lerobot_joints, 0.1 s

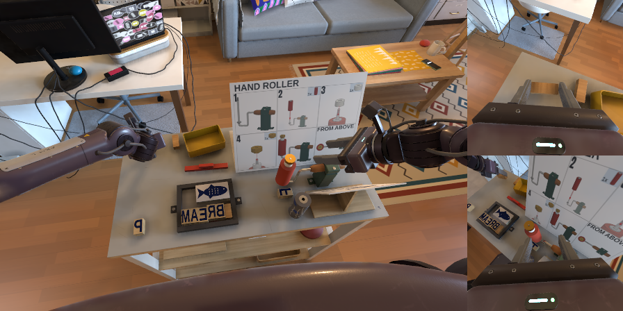R joints 107 106 -119 130 -43 1 -109, 421 -290 215, 51 44 -74, 64 -77 -1, 54. L joints 65 39 -93 82 -37 -49 -49, 634 218 56, 62 20 -76, 31 -95 0, 57. Torso joints 843. Base. Head -8 56. Camera 125 -11 692, 55 -8 -83, -14 -99 0
{"right_j1.pos": 106.8, "right_j2.pos": 106.0, "right_j3.pos": -119.2, "right_j4.pos": 130.3, "right_j5.pos": -42.6, "right_j6.pos": 1.5, "right_j7.pos": -108.9, "right_grip.pos": 49, "left_j1.pos": 64.7, "left_j2.pos": 38.6, "left_j3.pos": -93.5, "left_j4.pos": 82.2, "left_j5.pos": -36.8, "left_j6.pos": -49.0, "left_j7.pos": -48.8, "left_grip.pos": 51, "t1.pos": 843.0, "forward.pos": 0.0, "left.pos": 0.0, "turn_left.pos": 0.0, "pan.pos": -8.0, "tilt.pos": 55.9}

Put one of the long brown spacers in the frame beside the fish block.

{"right_j1.pos": 106.8, "right_j2.pos": 105.9, "right_j3.pos": -119.2, "right_j4.pos": 130.3, "right_j5.pos": -42.6, "right_j6.pos": 1.5, "right_j7.pos": -108.9, "right_grip.pos": 49, "left_j1.pos": 66.7, "left_j2.pos": 42.7, "left_j3.pos": -98.1, "left_j4.pos": 88.1, "left_j5.pos": -30.6, "left_j6.pos": -44.8, "left_j7.pos": -56.3, "left_grip.pos": 43, "t1.pos": 843.0, "forward.pos": -0.1, "left.pos": -0.1, "turn_left.pos": 0.0, "pan.pos": -8.0, "tilt.pos": 55.9}
